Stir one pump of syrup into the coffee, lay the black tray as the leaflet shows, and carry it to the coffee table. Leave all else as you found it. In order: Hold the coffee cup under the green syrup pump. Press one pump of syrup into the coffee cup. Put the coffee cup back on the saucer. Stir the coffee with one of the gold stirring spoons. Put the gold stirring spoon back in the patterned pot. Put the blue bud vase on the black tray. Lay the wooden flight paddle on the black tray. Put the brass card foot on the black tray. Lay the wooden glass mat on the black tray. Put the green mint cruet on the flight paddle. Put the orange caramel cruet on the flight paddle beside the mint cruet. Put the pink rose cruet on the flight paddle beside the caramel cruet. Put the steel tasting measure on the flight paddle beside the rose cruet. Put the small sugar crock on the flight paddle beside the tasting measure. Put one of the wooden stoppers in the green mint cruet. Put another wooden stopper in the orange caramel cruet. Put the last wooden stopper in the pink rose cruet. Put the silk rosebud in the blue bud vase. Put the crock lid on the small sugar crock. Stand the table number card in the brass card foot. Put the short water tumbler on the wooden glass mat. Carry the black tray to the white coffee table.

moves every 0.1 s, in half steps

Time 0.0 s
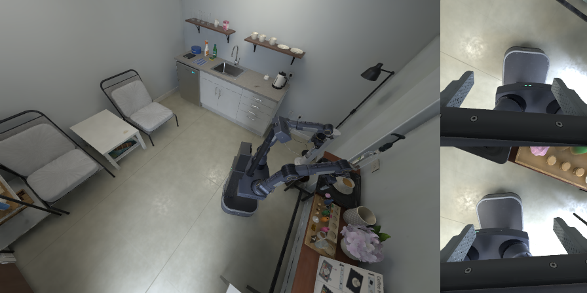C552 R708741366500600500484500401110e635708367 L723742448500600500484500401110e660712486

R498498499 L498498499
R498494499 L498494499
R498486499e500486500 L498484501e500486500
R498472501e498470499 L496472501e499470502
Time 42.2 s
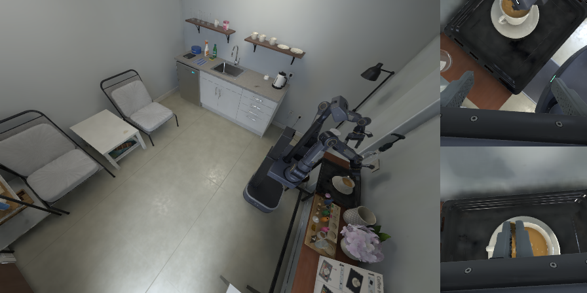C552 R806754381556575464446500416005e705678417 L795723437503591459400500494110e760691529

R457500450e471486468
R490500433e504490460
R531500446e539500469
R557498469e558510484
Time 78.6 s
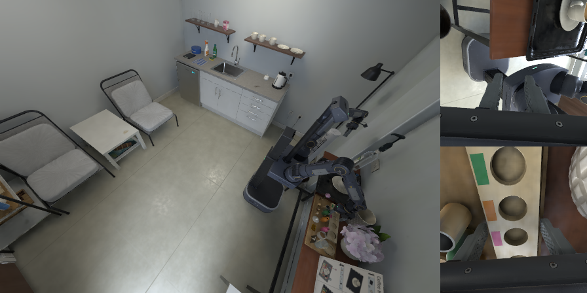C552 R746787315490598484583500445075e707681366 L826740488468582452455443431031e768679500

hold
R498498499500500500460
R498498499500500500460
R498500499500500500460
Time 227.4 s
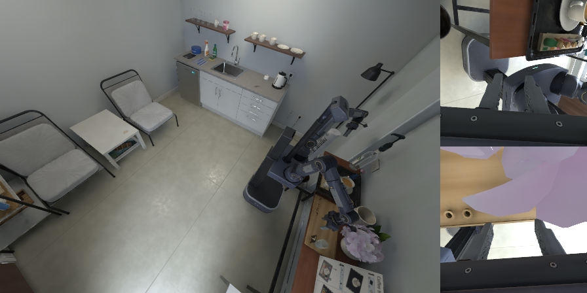C552 R700766297500600501445501416058e678678367 L826740487468582452455443431031e768679500

R435510409
R438510414
R446508428e543528445
R463506451
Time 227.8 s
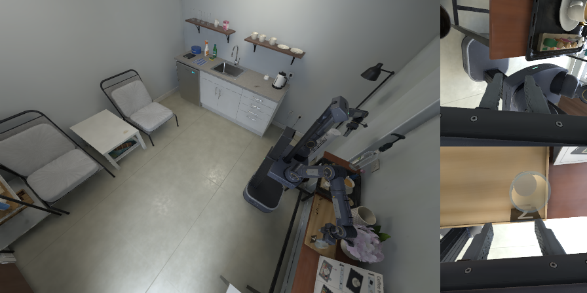C552 R688769280500600501445501416058e689683355 L826740487468582452455443431031e768679500

R480502474
R491500494
hold
hold
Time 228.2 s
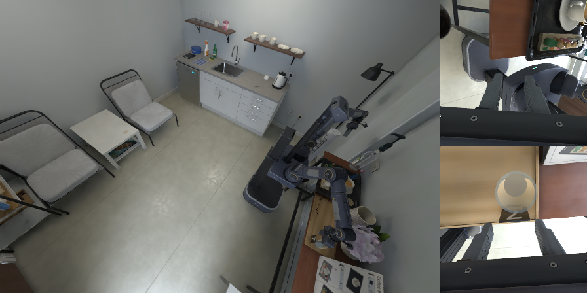C552 R686769278500600501445500416058e690685352 L826740487468582452455443431031e768679500

hold
hold
R501498502
R501498504
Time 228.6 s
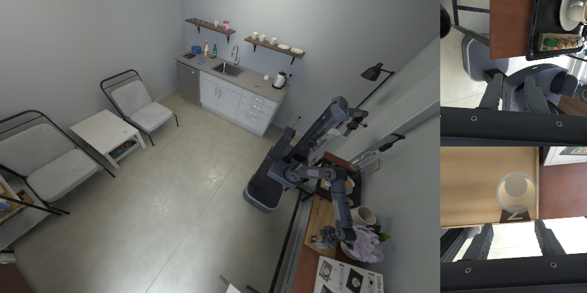C552 R687769278500600500445500416058e690685352 L826740487468582452455443431031e768679500

hold
hold
hold
R499512498498500499500
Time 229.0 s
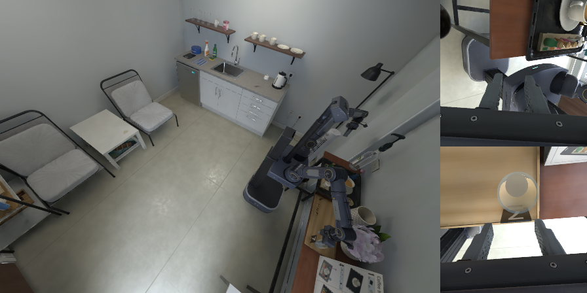C552 R687769278500600500445500416058e690685352 L826740487468582452455443431031e768679500

R497524495
R497534495
R496534499
R498532501
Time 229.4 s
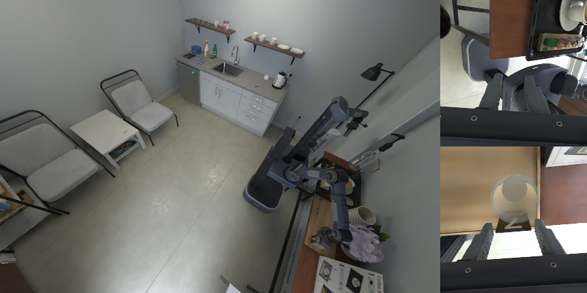C552 R686776277500600500445500416058e692686350 L826740487468582452455443431031e768679500

R498528501
R498516501
hold
hold
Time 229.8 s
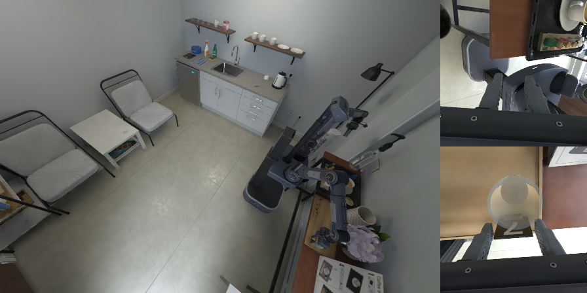C552 R686779277500600500445500416058e692687348 L826740487468582452455443431031e768679500

R499498502500498500460
R499498502500498500460
R498500501500500500460
hold
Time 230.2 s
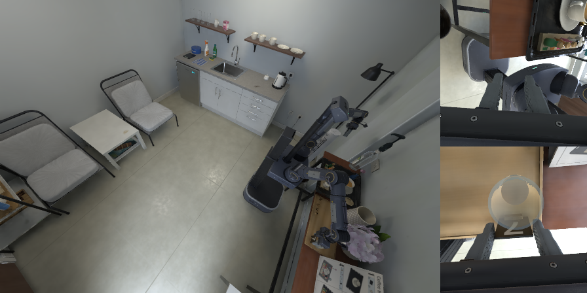C552 R686779277500600500446500416050e692687348 L826740487468582452455443431031e768679500

R498498501500500500460
R498498501500500500490
R499496502500500500490
R499478502500500500490
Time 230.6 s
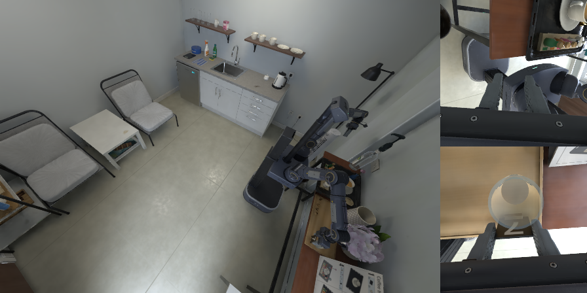C552 R687779278500600500446500416049e692687348 L826740487468582452455443431031e768679500

R502458509
R515458537
R534470569
R543484588
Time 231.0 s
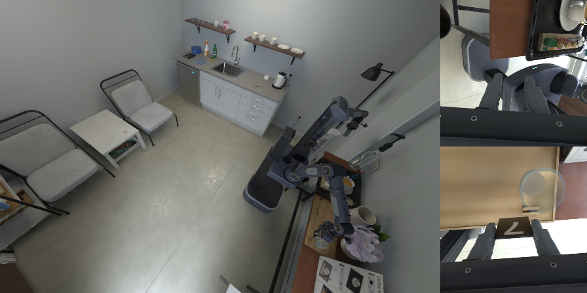C552 R692771287500600499446499416049e688682357 L826740487468582452455443431031e768679500

R550490595
R554494595
R556496593
R559496590
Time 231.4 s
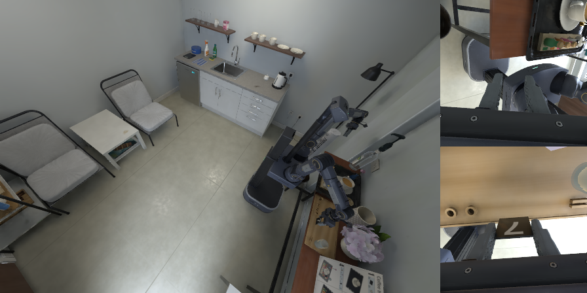C552 R704770307500600499446499416049e674678370 L826740487468582452455443431031e768679500

R566496587
R571498584
R575498579501502498500
R576498580
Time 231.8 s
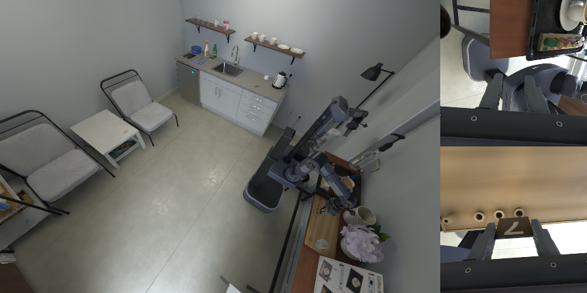C552 R719770325500600499445499416049e667679373 L826740487468582452455443431031e768679500

R579498578
R582500575
R583500571
R586500568
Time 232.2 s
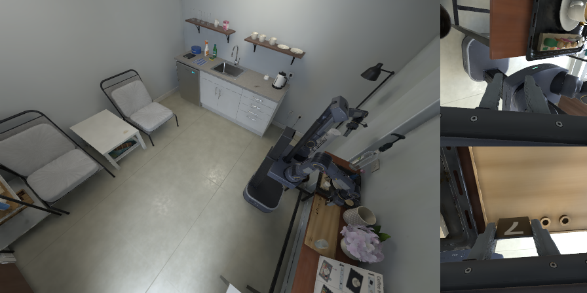C552 R737770340500600499445499416049e672678371 L826740487468582452455443431031e768679500

R587500564
R590500558
R595498558
R592498553e583498507
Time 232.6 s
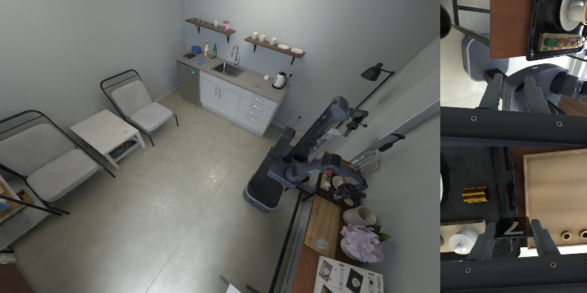C552 R758770353500600499445499416049e687677369 L826740487468582452455443431031e768679500

R590498550
R572498539
R549500527
R523500514
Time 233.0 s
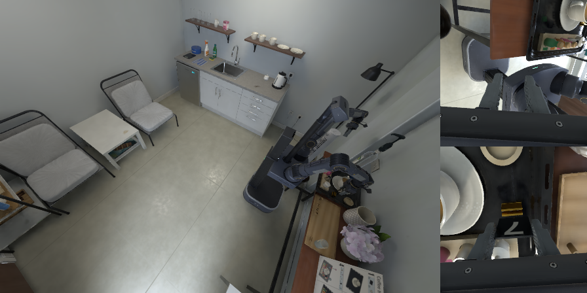C552 R772770361500600499445500416049e701677371 L826740488468582452455443431031e768679500

hold
hold
hold
hold
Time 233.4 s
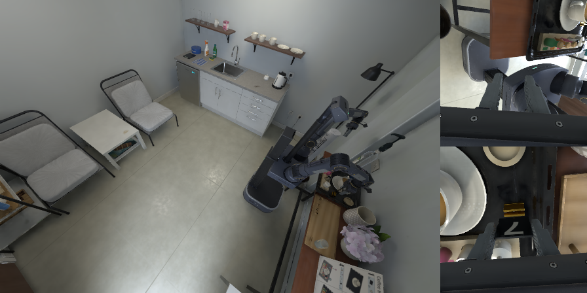C552 R772770361500600500445500416049e702678371 L826740488468582452455443431031e768679500

hold
hold
R497498497
hold
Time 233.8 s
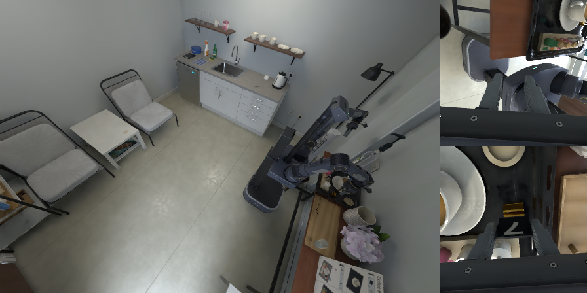C552 R772770360500600500445500416049e702678371 L826740488468582452455443431031e768679500

hold
R496500499
hold
R496504501
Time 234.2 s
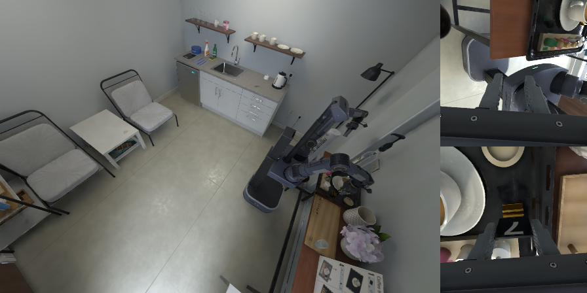C552 R772770360500600500445500416049e702678371 L826740488468582452455443431031e768679500

R496514501
R496522501
R496524501
R498522501
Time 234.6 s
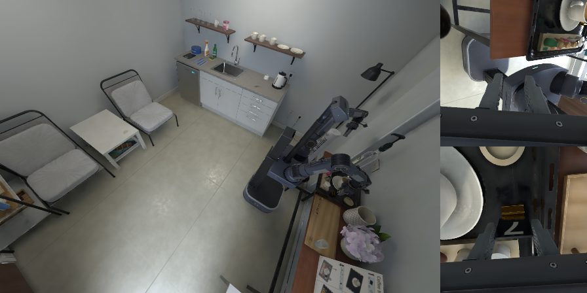C552 R772775361500600500445500416049e703678371 L826740488468582452455443431031e768679500

R498522499
R498522499
R496520499
R496514499
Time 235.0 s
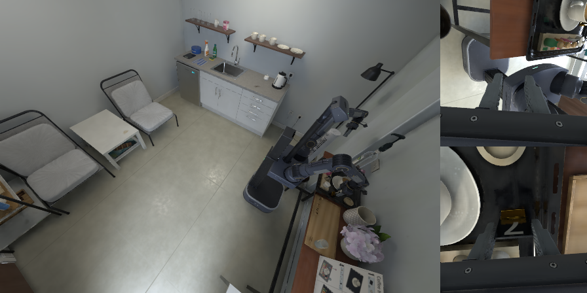C552 R772780360500600500445500416049e706679371 L826740488468582452455443431031e768679500

hold
hold
hold
hold
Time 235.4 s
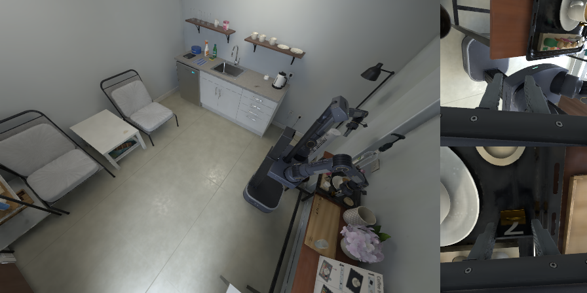C552 R772780360500600500445500416049e706679371 L826740488468582452455443431031e768679500

R498502501500500500510
R498502501500500500508
hold
hold
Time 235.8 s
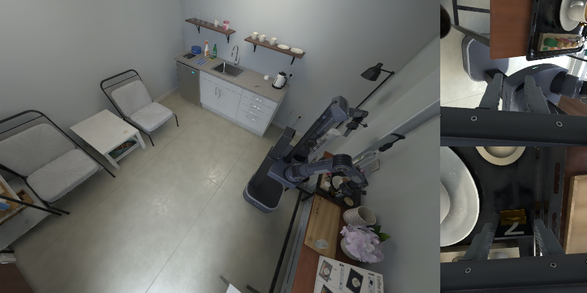C552 R772780361500600500445500416057e706679371 L826740488468582452455443431031e768679500

R498498499
hold
R498486499
R498466499
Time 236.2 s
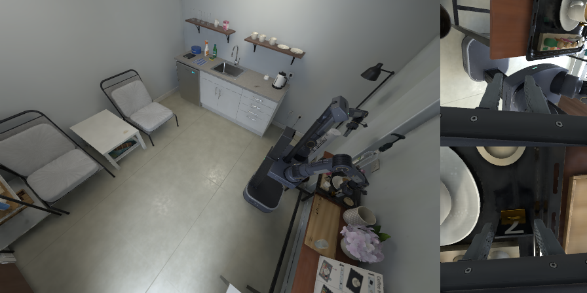C552 R772778361500600500445500416057e706679371 L826740488468582452455443431031e768679500

R493446496500500500505
R484432490
R463442474
R435466454499500498500
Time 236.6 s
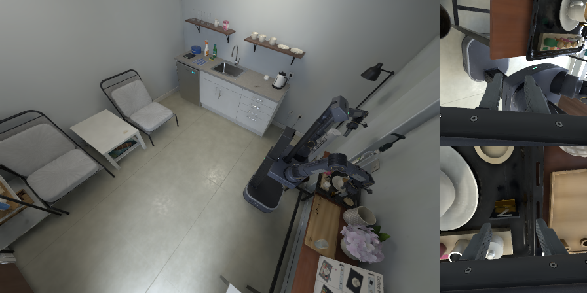C552 R767766357501600499445500416062e697677371 L826740488468582452455443431031e768679500

R415488439497500497500
R409496435497500497500
R410498433499500498500
R410498433499500498500
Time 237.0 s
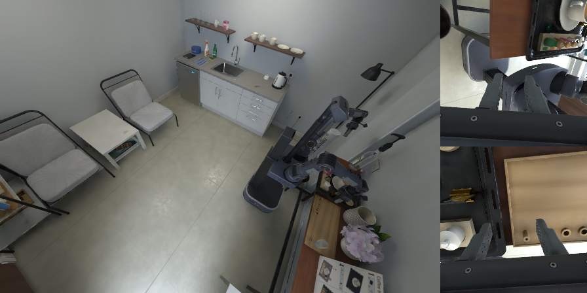C552 R748765343503600498445500416062e680677370 L826740488468582452455443431031e768679500

R414498432497500497500
R417498431497500497500
R416498427497500497500
R418498425497500497500
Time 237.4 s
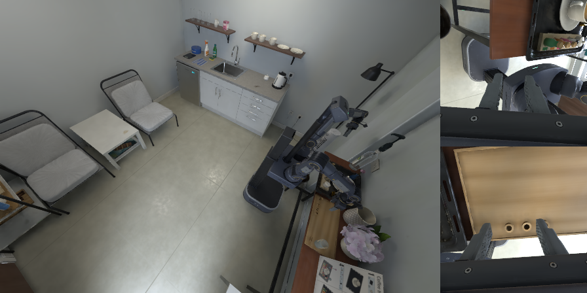C552 R730765327506600496445500416062e668678372 L826740488468582452455443431031e768679499

R423498424497500497500
R423498422497500497500
R424498418497500497500
R426498419497500497500
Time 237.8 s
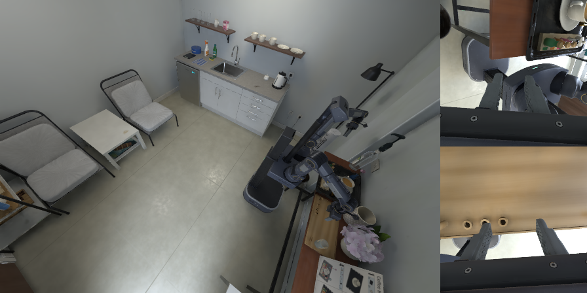C552 R714765310509599494445500416062e666679374 L826740488468582452455443431031e768679499

R428500417497500497500
R428500417497502495500
R428498417
R428498419497500497500
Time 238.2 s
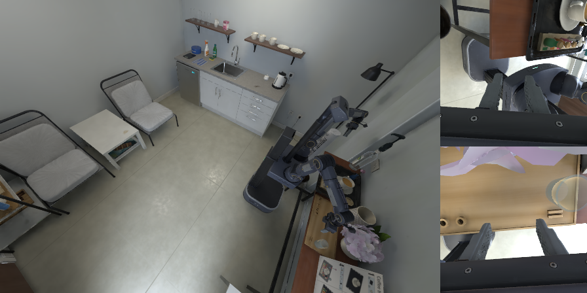C552 R698765292512599493445501417062e675678369 L826740487468582452455443431031e768679500

R442500415495498497500
R462500408495500497500e576526429
R489500416
R511500433498500499500
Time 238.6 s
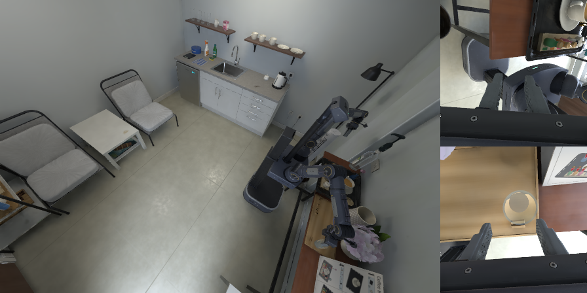C552 R692765274513599491445500417062e689683355 L826740487468582452455443431031e768679500

R516500461
R508498486
hold
hold
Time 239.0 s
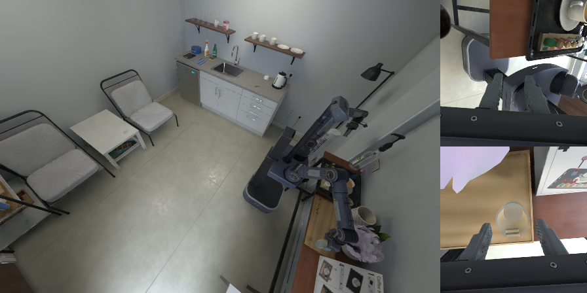C552 R694765271514599491445500416062e693686351 L825740487468582452455443431031e768679500

hold
hold
hold
R499498504
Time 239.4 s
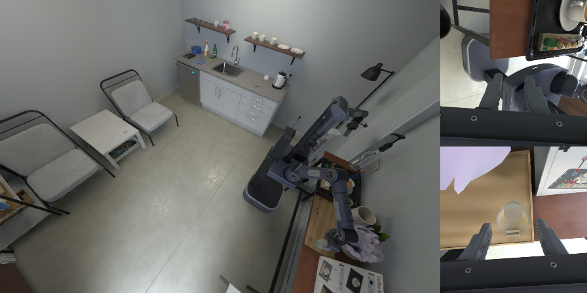C552 R694765271514599491445500416062e693686351 L826740487468582452455443431031e768679500

hold
hold
hold
R500512500501500498500
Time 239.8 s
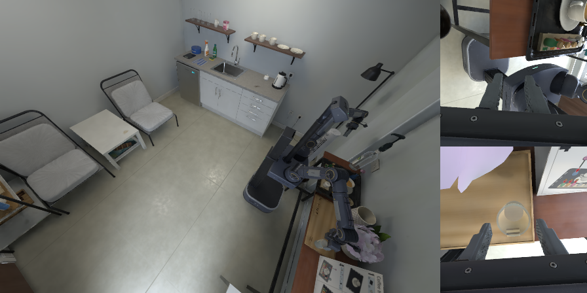C552 R694765271514599491445500417062e692685351 L826740487468582452455443431031e768679500

R502526499
R505532497
R504532499499500498500
R502532499
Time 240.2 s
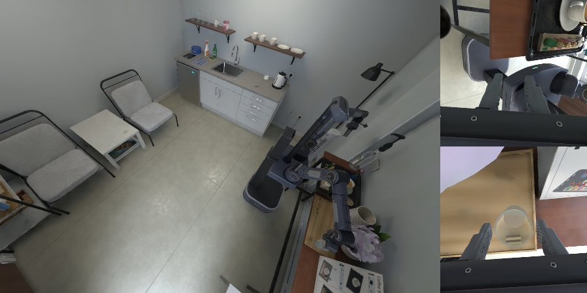C552 R695772270515598490445500416062e694687349 L826740487468582452455443431031e768679500

R502526499
R502516501
hold
hold
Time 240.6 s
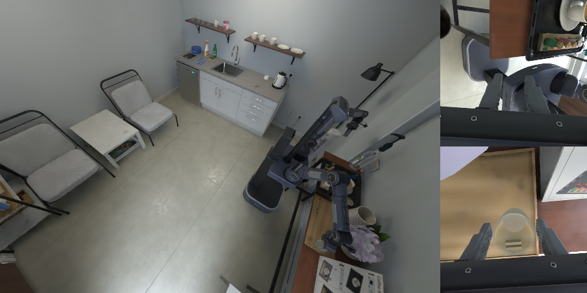C552 R696775270515598490445500416062e694688348 L826740487468582452455443431031e768679500

R498498501500500500460
R498498501500500500460
R498498499500500500460
R498498501500500500460
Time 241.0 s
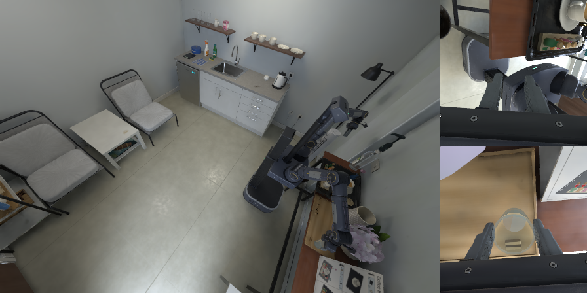C552 R696775270515598490445500416053e694688347 L826740487468582452455443431031e768679500

R498494501500500500490
R494476507500500500490
R486460513500500500490
R463466540
